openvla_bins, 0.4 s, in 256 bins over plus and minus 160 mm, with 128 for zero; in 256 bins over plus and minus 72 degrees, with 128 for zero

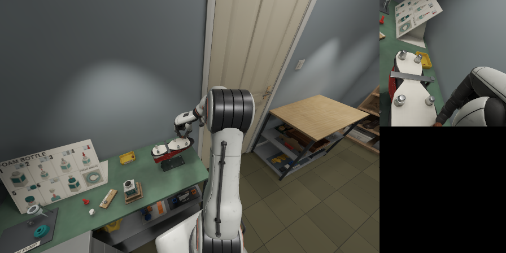R -48 61 889, -6 75 66, -97 -19 12, 1, tips 22 50 176, 23 81 178, 10 64 89, -14 61 79, -31 59 72. Base. Camera 835, 0 -76 -65

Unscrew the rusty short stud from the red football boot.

128 121 122 127 126 126 9 127 115 132 127 140 131 128 128 128 128 128 128 128 128 128 128 128 128
